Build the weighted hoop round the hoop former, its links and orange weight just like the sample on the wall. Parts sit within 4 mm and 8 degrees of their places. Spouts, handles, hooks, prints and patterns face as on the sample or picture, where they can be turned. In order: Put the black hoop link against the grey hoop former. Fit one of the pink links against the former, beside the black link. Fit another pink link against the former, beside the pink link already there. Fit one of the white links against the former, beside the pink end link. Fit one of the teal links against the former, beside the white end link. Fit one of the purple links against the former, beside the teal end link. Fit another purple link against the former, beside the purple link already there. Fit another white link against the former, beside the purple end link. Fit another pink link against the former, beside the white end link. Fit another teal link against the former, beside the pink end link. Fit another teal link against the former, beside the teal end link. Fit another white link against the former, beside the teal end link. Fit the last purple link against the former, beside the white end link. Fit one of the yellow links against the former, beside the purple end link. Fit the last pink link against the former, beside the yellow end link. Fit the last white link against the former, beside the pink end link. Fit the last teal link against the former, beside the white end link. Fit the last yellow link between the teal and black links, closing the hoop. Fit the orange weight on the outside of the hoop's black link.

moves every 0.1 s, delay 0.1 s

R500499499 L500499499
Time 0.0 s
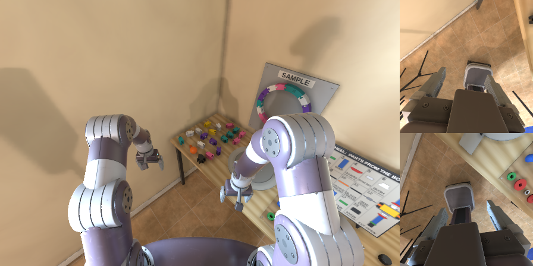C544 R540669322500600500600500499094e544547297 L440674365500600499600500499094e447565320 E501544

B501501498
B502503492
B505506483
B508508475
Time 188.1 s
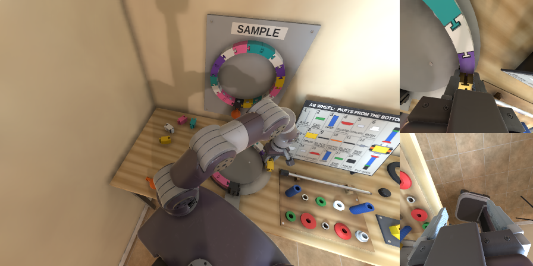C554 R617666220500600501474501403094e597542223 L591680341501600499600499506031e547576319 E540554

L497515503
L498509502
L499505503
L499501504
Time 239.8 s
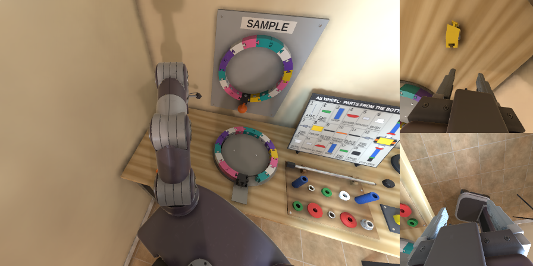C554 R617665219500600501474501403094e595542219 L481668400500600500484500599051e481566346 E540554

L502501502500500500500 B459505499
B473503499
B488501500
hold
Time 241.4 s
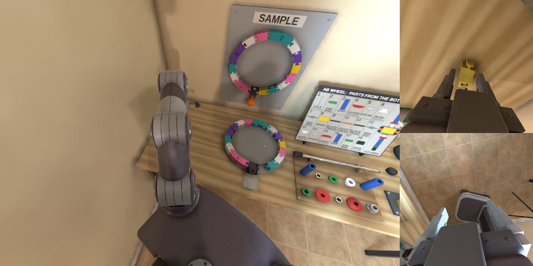C554 R617666219500600500474500403094e596542221 L479685399500600500483500599051e482577353 E540554

L500504499
hold
hold
L499499500500500500460
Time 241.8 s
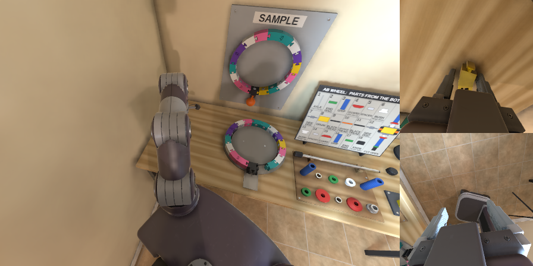C554 R617666219500600500474500403094e596542221 L479687399500600500484500599051e482578353 E540554

L499499500500500500460
L500499499500500500464
L500499499
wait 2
L500497499
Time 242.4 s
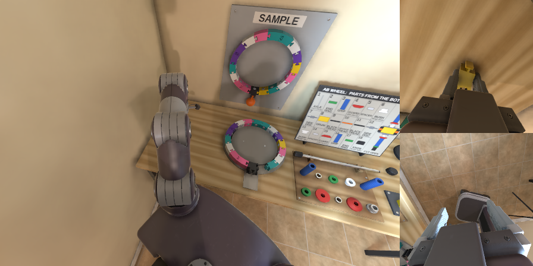C554 R617666219500600500474500403094e596542221 L479687399500600500484500599036e482578354 E540554

L500489499
L500479499
L501469499
L503465497
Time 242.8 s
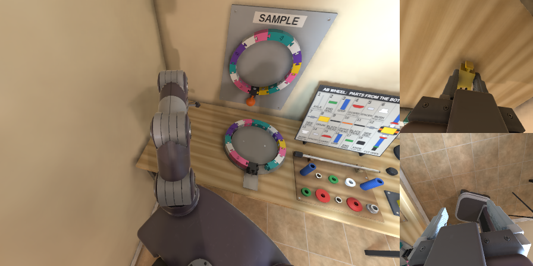C554 R617666219500600500474500403094e597542221 L479680399500600501484499599036e482573351 E540554

L510468491
L518475484
L529483476499501499500
L539489469
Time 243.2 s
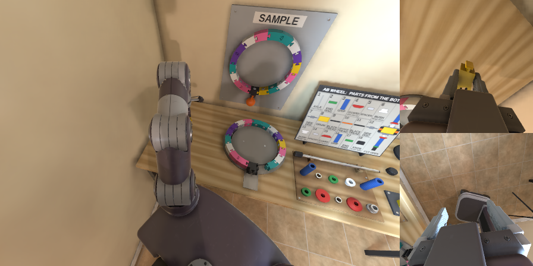C554 R617666219500600500474500403094e597542221 L487669393500600500484500599036e486563344 E540554

L547494463500501500500
L552498459500501500500
L554499457499501499500
L554499457499502499500
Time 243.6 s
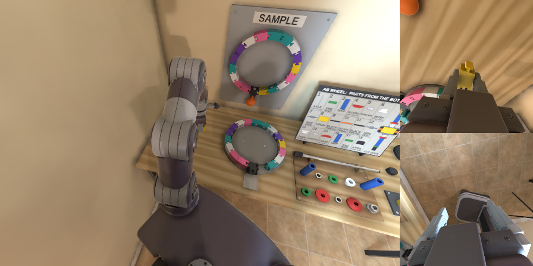C554 R617666219500600500474500403094e596542221 L508668377499600501485499599036e498556335 E540554

L553500457
L553500457499501499500
L554500457499501499500
L554500457
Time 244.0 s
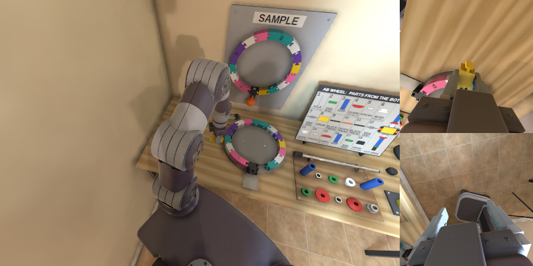C554 R617666219500600500474500403094e596542221 L530668360499600501488499599036e511553326 E540554

L554500457499501498500
L553499457499502498500
L550499459
L546500463499501499500
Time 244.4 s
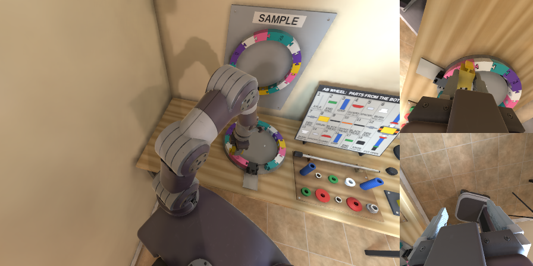C554 R617666219500600500474500403094e596542221 L552668342499600501490499599036e523553316 E540554

L538500469
L529500476
L519500484
L511500491
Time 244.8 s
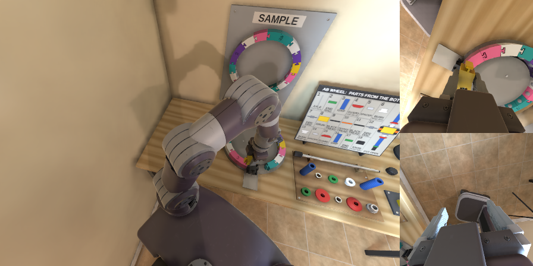C554 R617666219500600500474500403094e596542221 L565668332500600501490499599036e529555311 E540554

L505499496
hold
hold
hold
L499499500500501500500
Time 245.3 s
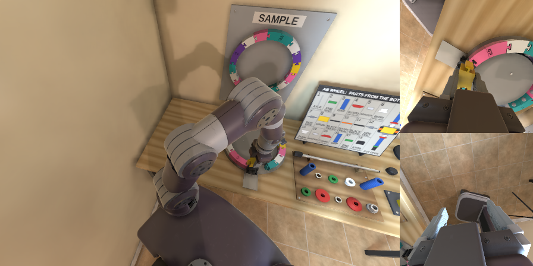C554 R617666219500600500474500403094e596542221 L567668331500600500490500599036e530555310 E540554

L500500499
L504502499500500501500
L510504499500499503500
L517507499499500504500
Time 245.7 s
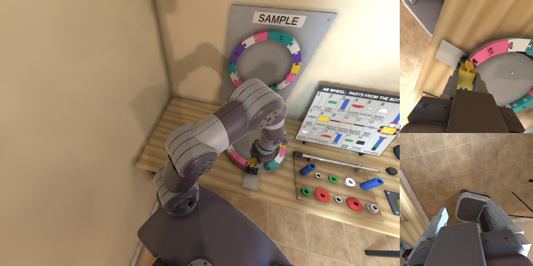C554 R617666219500600500474500403094e596542221 L569669331498600500490500600036e533557310 E540554

L522509500499500505500
L523510500499500505500
L520511500500500504500
L514509500500500503500
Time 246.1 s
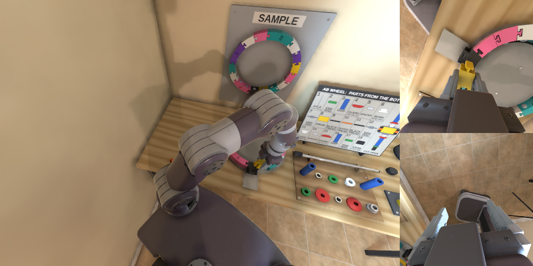C554 R617666219500600500474500403094e596542221 L579673331490599499490500600036e542566311 E540554

L507507500
L503505500500500500500
L501504500
L500503501
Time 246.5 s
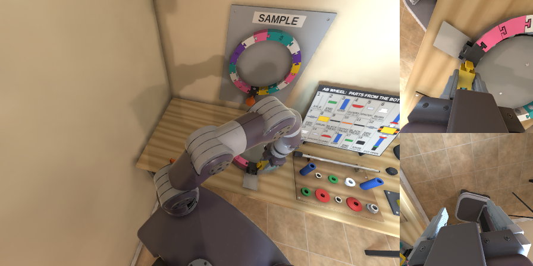C554 R617666219500600500474500403094e596542221 L581676331488599499490500600036e544569312 E540554

L500503501
L501502502500501500500
L502501502500502500500
L501500501500501497500
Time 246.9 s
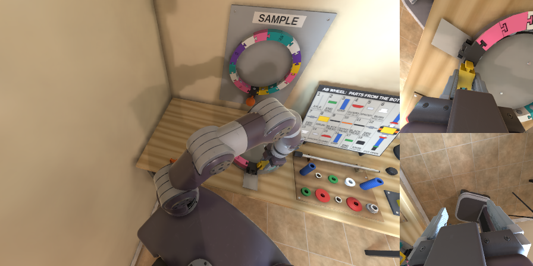C554 R617666219500600500474500403094e596542221 L582677332488599499492500600036e545571312 E540554

L499500501501500494500
L497501500501500494500
L498501500500500495500
L498500500500500496500
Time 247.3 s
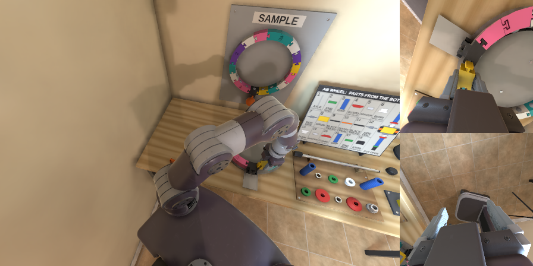C554 R617666219500600500474500403094e596542221 L582678332496600500492500600036e543569312 E540554

L498500500500500496500
L498500500500500497500
hold
hold
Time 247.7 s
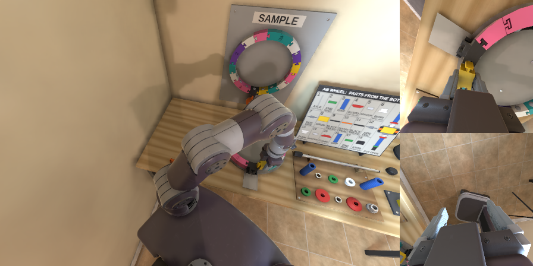C554 R617666219500600500474500403094e596542221 L582678332500600500492500600036e542568313 E540554

L498502500
L498506500
L498510499
L498513499
L498516499
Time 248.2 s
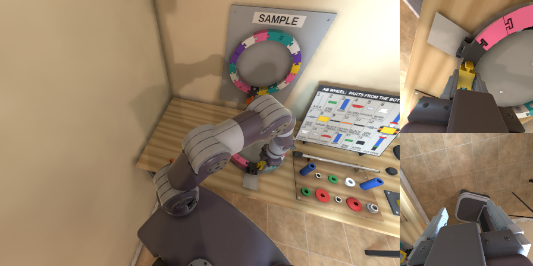C554 R617666220500600500474500403094e596542221 L582680332500600500492500600036e543570313 E540554

L497517499
L497515499
L497512499
L497511499500500500500
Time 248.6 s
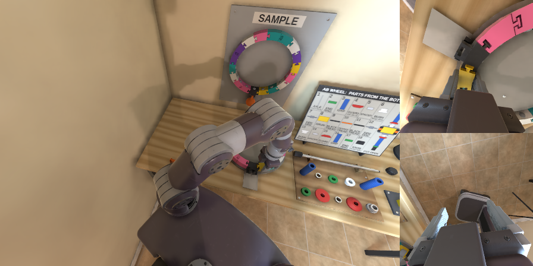C554 R617666220500600500474500403094e596542221 L582685332500600500492500600036e544573314 E540554

L497509499
L497507499
hold
L498503499
L498500499
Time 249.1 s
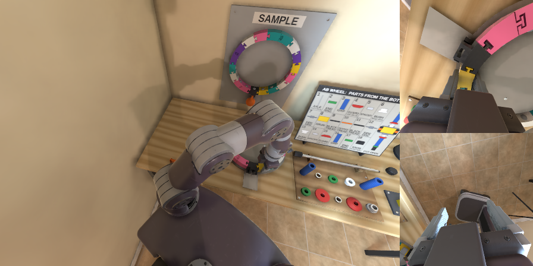C554 R617666220500600500474500403094e596542221 L582686332500600501492499600036e545573314 E540554

L498499499
hold
hold
L498499499500500500540
L498499499500500500540
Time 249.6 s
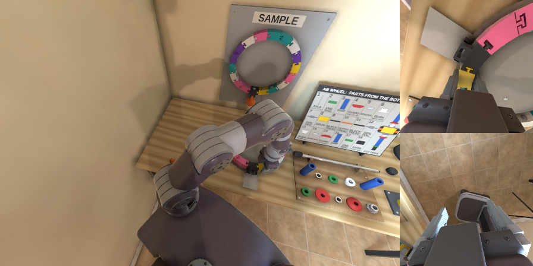C554 R617666219500600500474500403094e596542221 L582686332500600500492500600036e544573313 E540554

L498499500499500500540
L499499500499500500525
hold
hold
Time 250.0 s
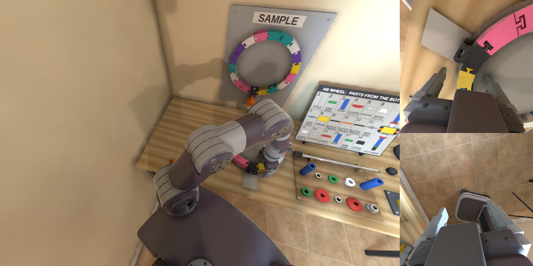C554 R617666219500600500474500403094e596542221 L582686332500600500492500600093e544573314 E540554

L499494500
L499485500
L496478501
L490474501
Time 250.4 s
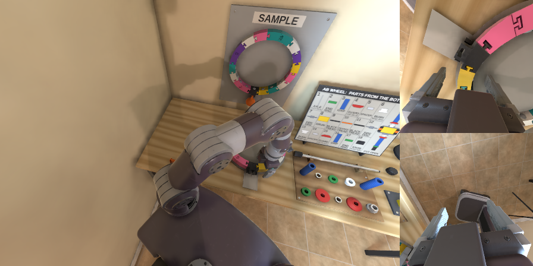C554 R617666219500600500474500403094e596542221 L582682332501600500492500600093e542569313 E540554

L481477501
L469483501
L458489502
L450493503
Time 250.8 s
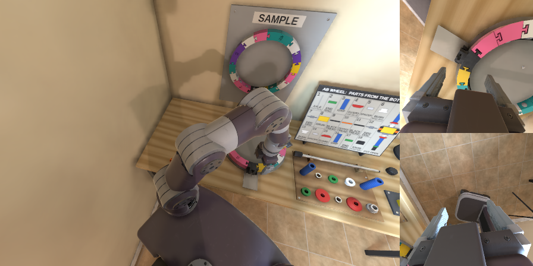C554 R617666219500600500474500403094e596542221 L572674332501600500492500600093e533560313 E540554

L444497504
L439499504
L437500503501498501500
L437500503501495501500
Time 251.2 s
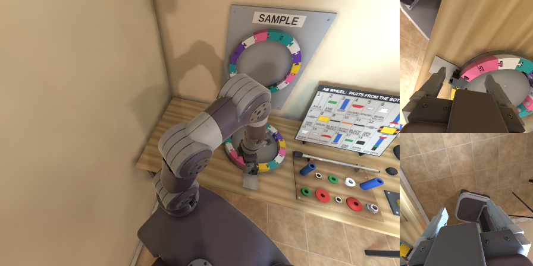C554 R617666219500600500474500403094e596542221 L548672334501600500492501600093e521553314 E540554

L437500504500490501500
L436500504500485501500
L436500503500479502500
L437500503500474502500
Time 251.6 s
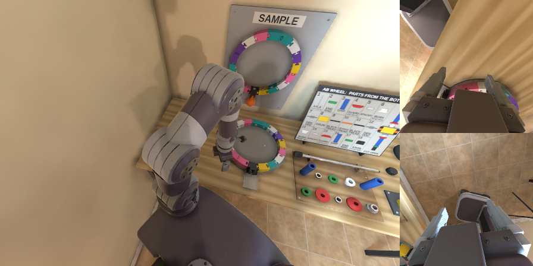C554 R617666219500600500474500403094e596542221 L522672335501600500475500597093e506550317 E540554

L437500503500471501500
L436500504500470501500
L438500504500470501500
L442500503500471501500
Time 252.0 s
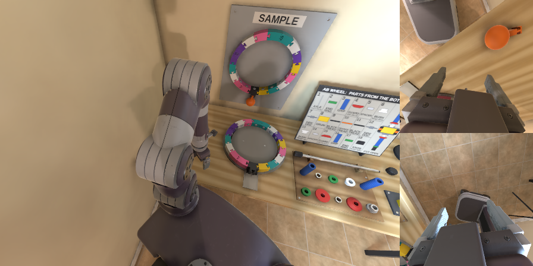C554 R617666219500600500474500403094e596542221 L497672337502600500437501578093e490548319 E540554

L449500502500474502500
L458501501500479502500
L469501501499485501500
L480500501500491501500
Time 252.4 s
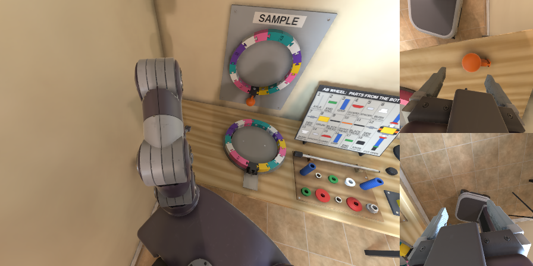C554 R617666219500600500474500403094e597542221 L478673337501600500415501552093e479548320 E540554

L489500500500495501500
L495500500
hold
hold
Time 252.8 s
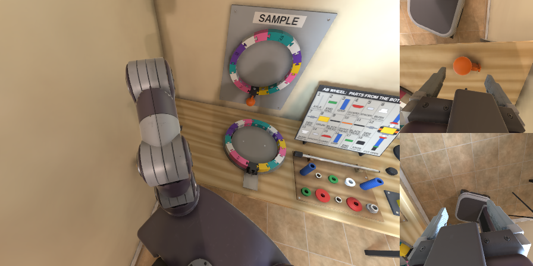C554 R617666219500600500474500403094e597542221 L474673337501600500411501546093e478549320 E540554

hold
hold
hold
L500500501
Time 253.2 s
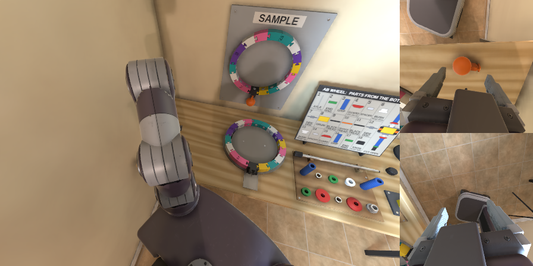C554 R617666219500600500474500403094e597542221 L474673338500600500411500546093e478549320 E540554

hold
hold
hold
L499505499
L498512498
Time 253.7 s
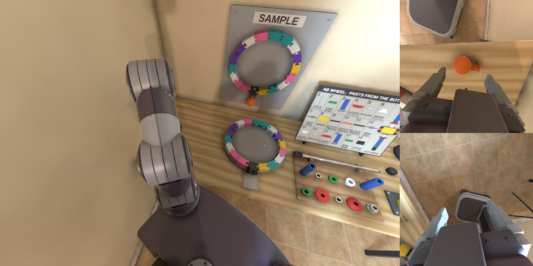C554 R617666219500600500474500403094e597542221 L474673338500600500411500546093e477549321 E540554

L499517499
Re501500500 L500520499e498518511
Re502500500 L500520500e499518507
Re502500500 L500517499e500517504
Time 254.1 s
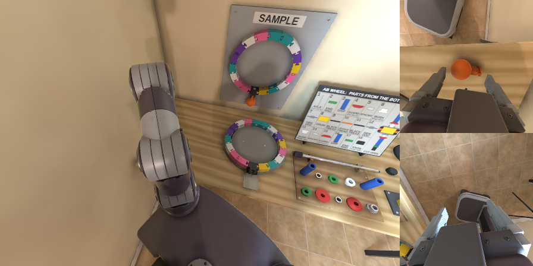C554 R617665219500600500474500403094e597542221 L474681337501600500411501546093e476556326 E540554

Re502500500 L500513499e500513502
L500509500e500509502
L499504500e500505501
Le501501500
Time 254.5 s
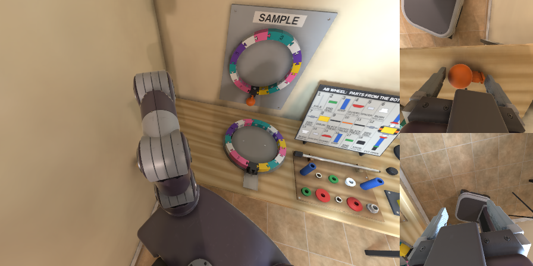C554 R617665219500600500474500403094e597541221 L474685338501600500411501546093e476560327 E540554

hold
hold
L500500500500501500460
L500500500500501500460
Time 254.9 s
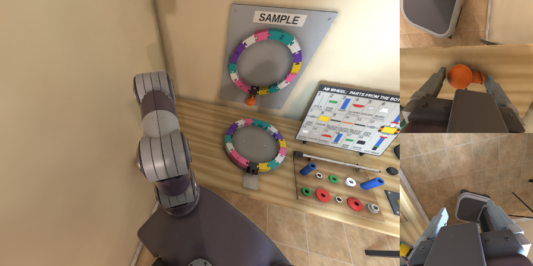C554 R617665219500600500474500403094e597541221 L473685338500600500411500546093e476560327 E540554

L500500500500500500460
L500500500500500500490
L500500500500500500490
L500500500500500500490
L500498500
L500490500
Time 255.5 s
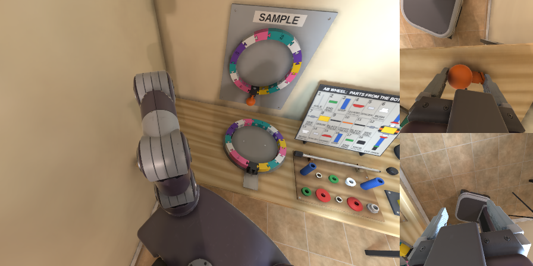C554 R617665219500600500474500403094e597541221 L473685338500600500412501547082e476560327 E540554

Re501500500 L500479500e501480498
L501470500e504473489
Re498500500 L504465500500501500500e508472480
L512468500500505500500e514476477
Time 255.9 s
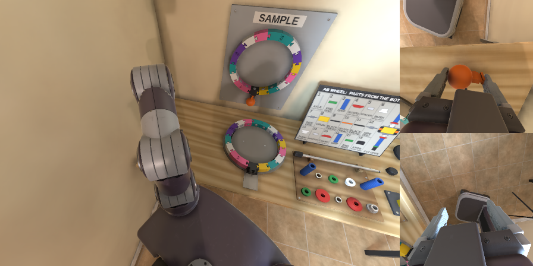C554 R617666219500600500474500403094e597542221 L474677337500600500412500547082e478551321 E540554

L523475500500510500500e519484479
Re499499500 L537483500500515500500e524488489
L549490500500519500500
L559495497499523499500
